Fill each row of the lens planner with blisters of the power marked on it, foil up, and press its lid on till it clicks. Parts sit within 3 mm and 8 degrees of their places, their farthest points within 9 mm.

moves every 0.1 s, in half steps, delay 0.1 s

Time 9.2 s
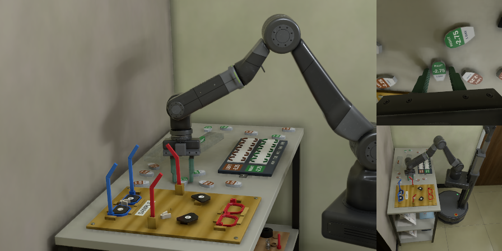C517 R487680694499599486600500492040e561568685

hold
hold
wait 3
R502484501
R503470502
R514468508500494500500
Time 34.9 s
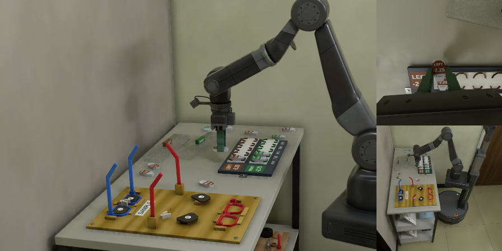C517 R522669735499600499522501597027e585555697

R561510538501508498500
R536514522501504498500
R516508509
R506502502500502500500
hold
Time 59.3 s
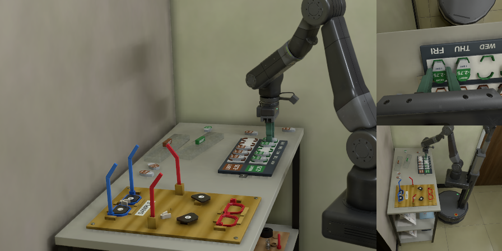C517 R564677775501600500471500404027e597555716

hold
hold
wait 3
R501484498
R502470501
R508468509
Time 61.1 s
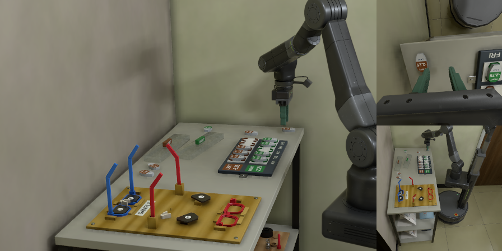C517 R581670808500600499472499404040e602561734

R518520529
R507512510500500500500
R502502501
hold
hold
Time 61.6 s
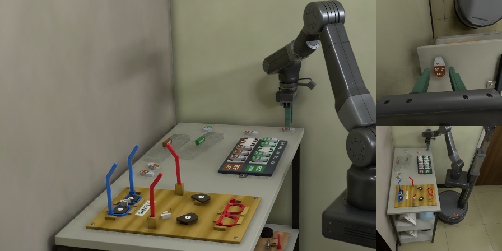C517 R586674816500600500471500404040e602565740

hold
hold
R501498496
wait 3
R500508497
R501518496
R501522496
R500520497
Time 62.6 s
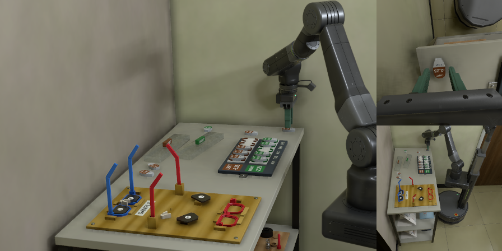C517 R586677816500600500471500404040e602566741

R500516497
R500510497
hold
hold
R502498497500500500484
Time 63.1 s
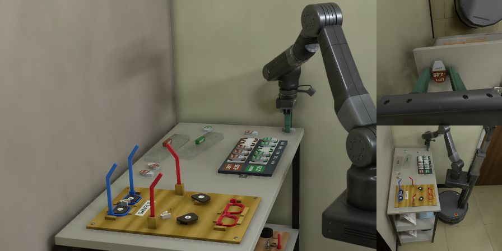C517 R586681816500600500471500404040e601567743

hold
hold
R500498497
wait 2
R500498497502500501496
hold
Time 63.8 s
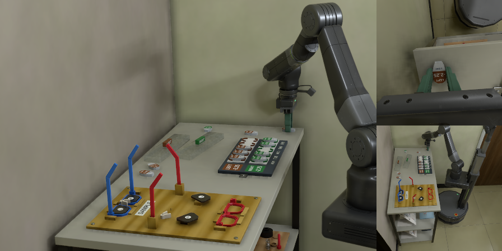C517 R586681816500600500471500404027e601567743

hold
R502484497
R501470496
R491464488
R477466478
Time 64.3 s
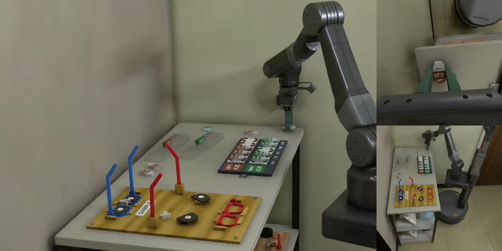C517 R586677816500600500471500404027e602566741

R455472456
R436474439
R424478428
R418482423
R416488419
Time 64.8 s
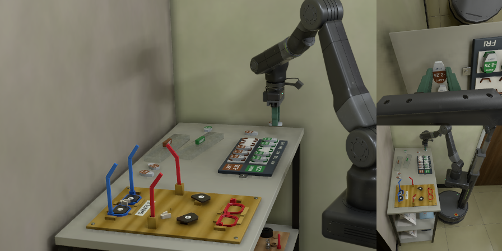C517 R570670802500600500471500404027e598561731

R417490420
R422496427
R429502434
R450512450
R471518468
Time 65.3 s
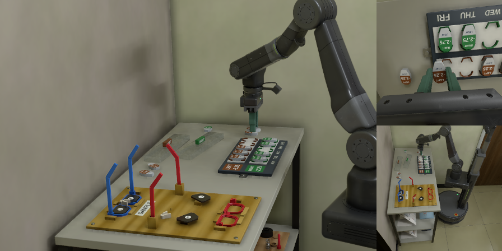C517 R548669783500600500471500404027e591558720

R488512486
R498504496
R503498500500498500500
R503498500
hold
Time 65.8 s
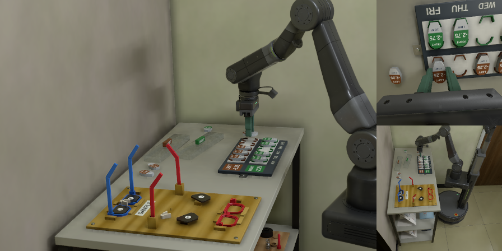C517 R546672780500600500471500404027e589559719

hold
hold
hold
R503498500
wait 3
R501508498
R501516498
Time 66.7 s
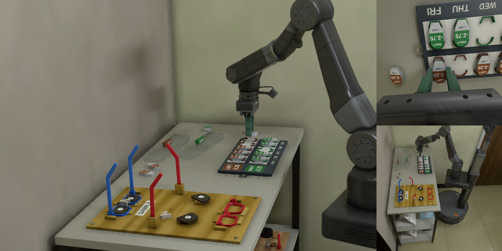C517 R546672780500600500471500404027e589559719

R503518500
R504516498
R502512497
R501506498500502500513
hold
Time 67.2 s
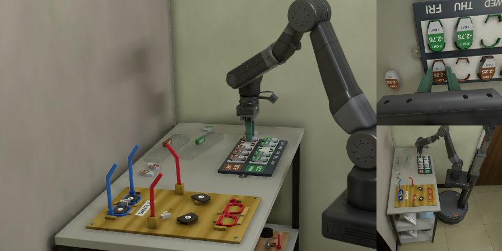C517 R546676780500600500471500404027e587560720

R501500498500500500500
hold
hold
hold
R501484498
R502470501
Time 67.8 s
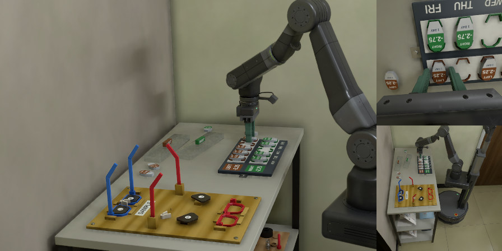C517 R546677780500600500471500404040e587560721

R503468512
R504478531500502500500
R508488563500506500500
R511496588500508500500
R514502601500510500500
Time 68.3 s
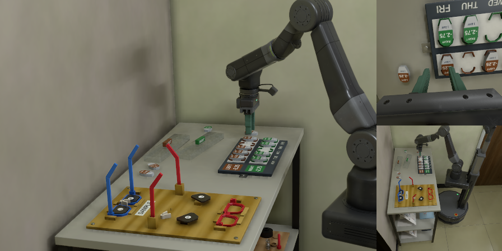C517 R547671788500600500469500405040e588561723

R514508595500510500500
R510514570
R506518542502504501500
R504510518
hold
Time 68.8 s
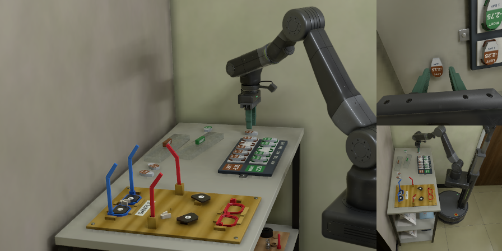C517 R550674810500600499462499407040e586570737

hold
hold
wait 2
R500498497
R498498496
hold
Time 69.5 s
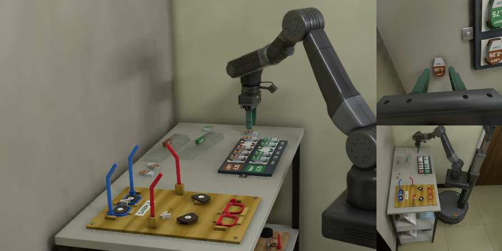C517 R550674810500600500462500407040e586570738

hold
hold
R502510497
R502520497
R501524498
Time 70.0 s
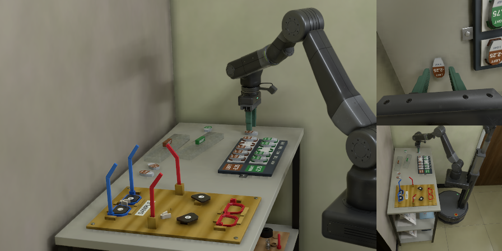C517 R550676810500600500462500407040e585570738

R500520500
R501516498
R501510498
hold
hold
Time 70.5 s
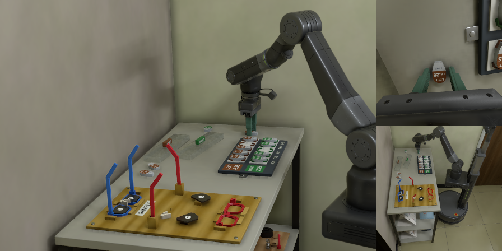C517 R550681810500600500462500407040e584572740

R501498496501500498484
hold
R501498498500500500500
hold
hold
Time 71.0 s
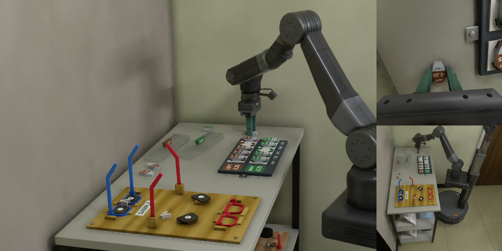C517 R550680810500600500462500407028e584572740

hold
hold
R500498497500500500496
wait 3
R501484498
R501470496
R498464483
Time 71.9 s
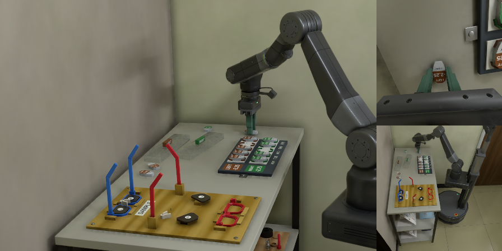C517 R550678810500600500462500407027e584572739

R495468466500498500500
R490472437500496500500
R486474409500494500500
R483478390500492500500
R483484382500492500500
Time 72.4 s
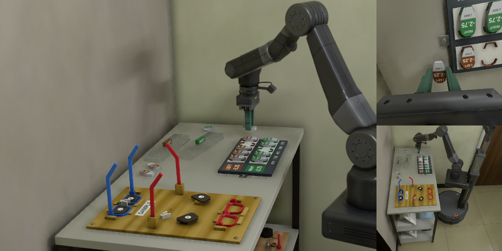C517 R547671794500600500465500406027e587564729

R483490387500492500500
R483496400500494500500
R488508429497496500500
R495514456
R498512479
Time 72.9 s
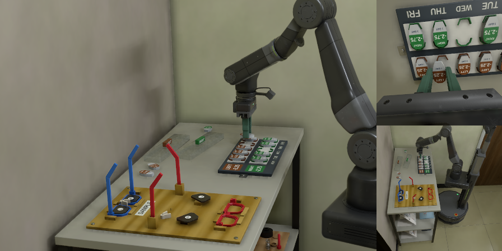C517 R543671769500600500471500404027e590556713

hold
hold
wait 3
R502498501
hold
hold
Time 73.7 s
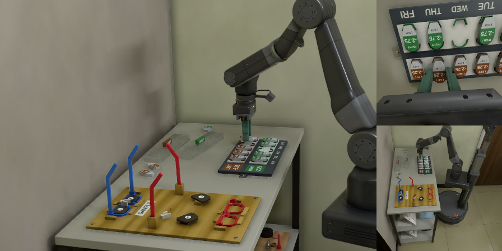C517 R542672768500600499471500404027e589556712

hold
R504508498
R504516498
R501518498
R501516498
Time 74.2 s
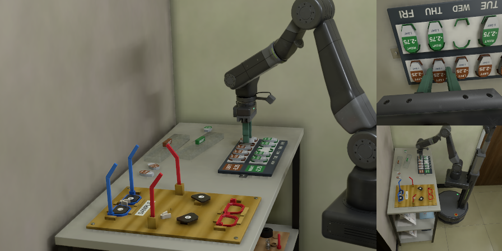C517 R543674768500600499471500404027e589557713

R501510498
R501506498502500501513
hold
hold
hold
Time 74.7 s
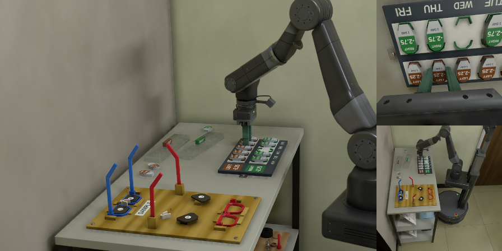C517 R543676768500600500471500404037e587558714

hold
hold
R501484498
R500470500500498500500
R494468511500490500500
R487474528500478500500
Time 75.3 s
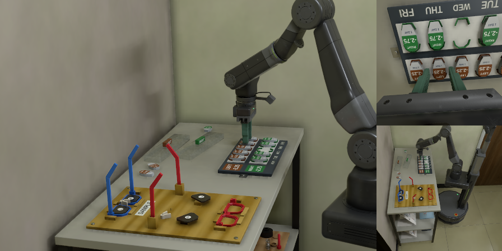C517 R542673768500600500472500404040e589557713

R472482554500460500500
R458486576500442500500
R448492593500430500500
R443494602500424500500
R442498604500420500500
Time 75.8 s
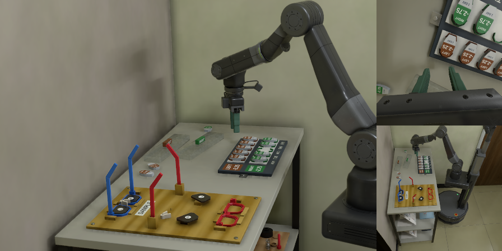C517 R532669788500600500521500402040e582563722

R443502602502420501500
R443504602502420501500
R443506602502420501500
R445510596502426501500
R451514586502434501500
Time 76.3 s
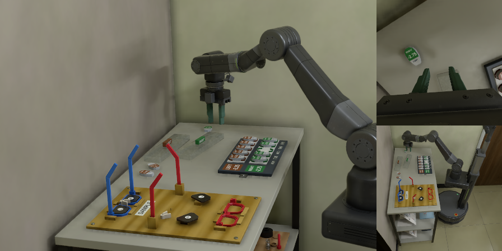C517 R516670816500600499582499443040e568584741

R464518561502452501500
R479518534502470501500
R492508514502486501500
hold
hold
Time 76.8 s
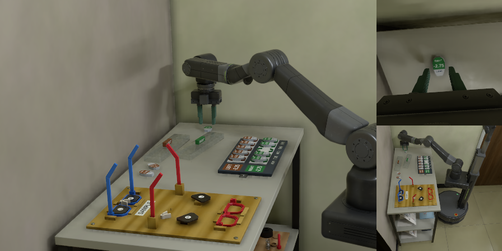C517 R509675829500600500596500473040e561604752

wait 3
R500498497
hold
R500498497
hold
hold
R501508498
R501518498
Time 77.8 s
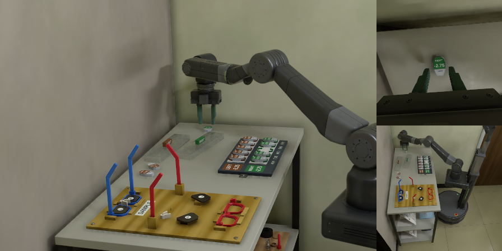C517 R509674829500600500596500472040e561605752

R501522498
R501520498
R502516497
R501510498
R501502498
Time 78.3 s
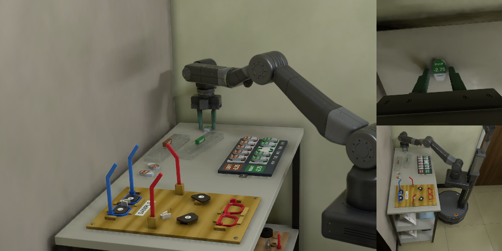C517 R509680829500600500596500472040e560606753

hold
R502498497500500500484
hold
hold
hold
hold
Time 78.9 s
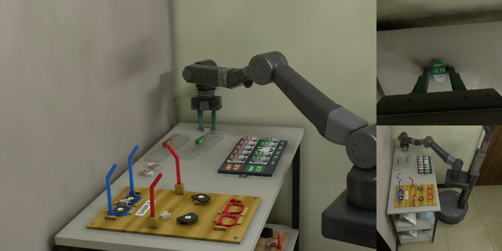C517 R509680829500600500596500472035e560606753

hold
hold
R501498498500500500496
hold
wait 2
R500484497
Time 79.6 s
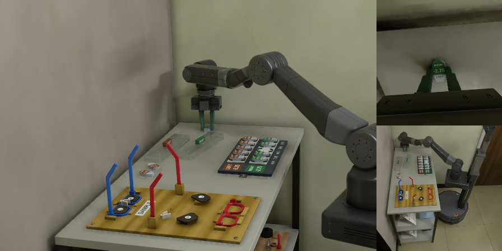C517 R509680829500600500596500472027e560606753

R501470496500498500500
R508468486500494500500
R519474472500486500500
R532476447500470500500
R545478424500458500500
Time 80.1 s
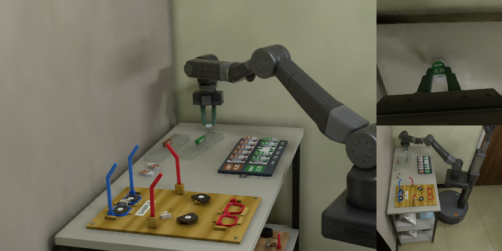C517 R511674825500600500598500480027e562600750

R554480408500450500500
R559482402500446500500
R562484401498444499500
R563486400498444499500
R561490398498444499500
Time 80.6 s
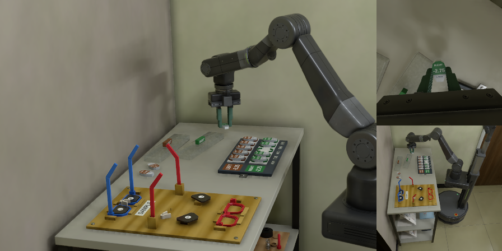C517 R526670800500600500596500530027e575574733

R563492400498444499500
R562494401498444499500
R562496401500444500500
R562498401500444500500
R559500402498444499500
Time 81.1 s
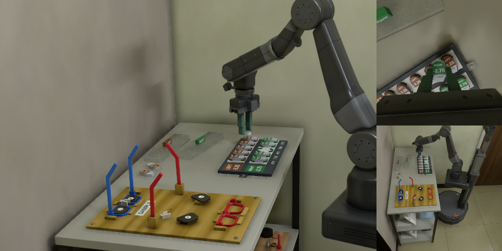C517 R543669773500600500567500574027e589557715

R557502408498448499500
R551504418500454500500
R537510440500466500500
R522514464498480499500
R509510484498492499500
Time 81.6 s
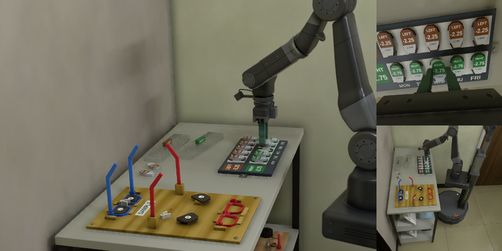C517 R556670752500600500531500595027e601550701

R504502495500498500500
hold
hold
R500500500
hold
R500500500
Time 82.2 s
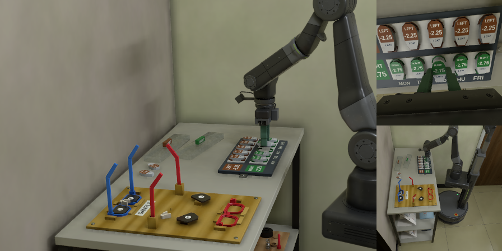C517 R556671751500600500529500596027e602549701

R502502501
hold
hold
hold
R501508498
R501516498
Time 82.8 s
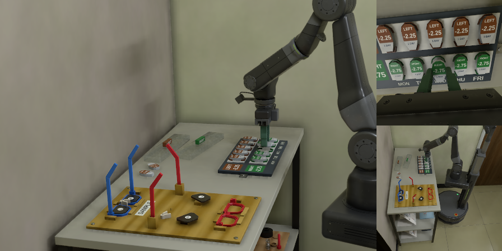C517 R556672751500600500529500596027e601550701

R501518498
R501516498
R501512498
R501506498500500500513
R501502498
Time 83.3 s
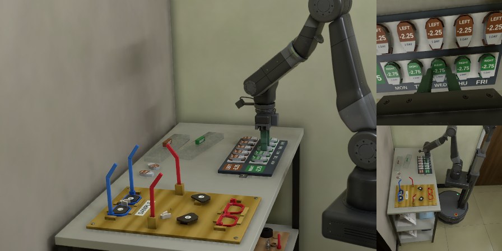C517 R556676751500600500529500596027e599551703

hold
hold
hold
hold
hold
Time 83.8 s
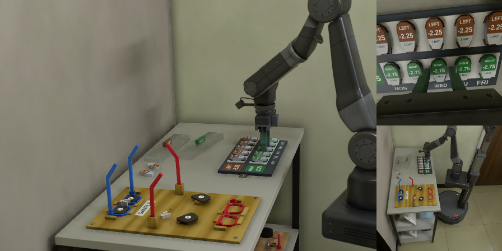C517 R556676751500600500529500596040e599551703

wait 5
R503484500
R500470500500498500500
R490468503500492500500
R476472509500482500500
R450476523500464500500
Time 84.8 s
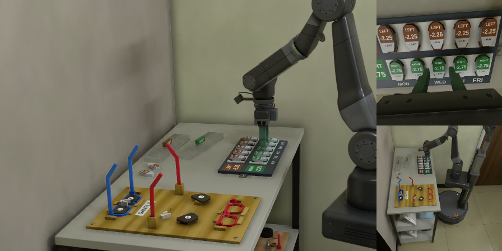C517 R555671751500600500525500597040e601550701

R429480534500448500500
R414484541500438500500
R408486543500432500500
R405488544500430500500
R405492544499430502500
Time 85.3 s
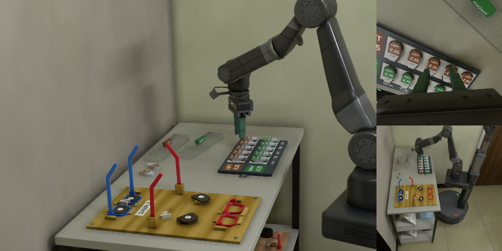C517 R533666762501600500471501596040e590555707

R406496545499430502500
R408498543502430501500
R413502540502434501500
R424506535500442503500
R445514526500458503500
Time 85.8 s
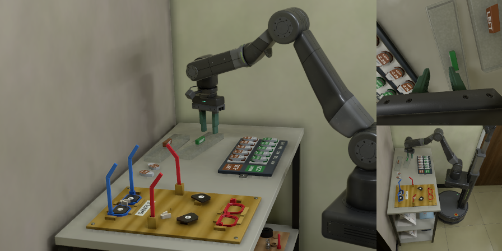C517 R508666774501600500419501559040e572567717

R466518515500474500500
R486510505500488500500
R497502500
hold
hold
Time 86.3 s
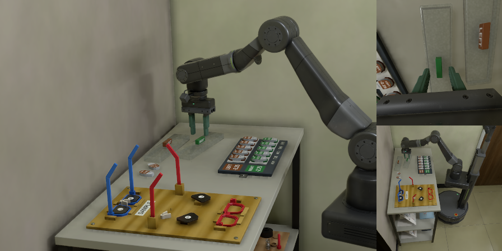C517 R501669777501600500410501544040e565574720

R503510500502504501500
R503520500
R503526500500504500500
R501524498500504500460
R501516498
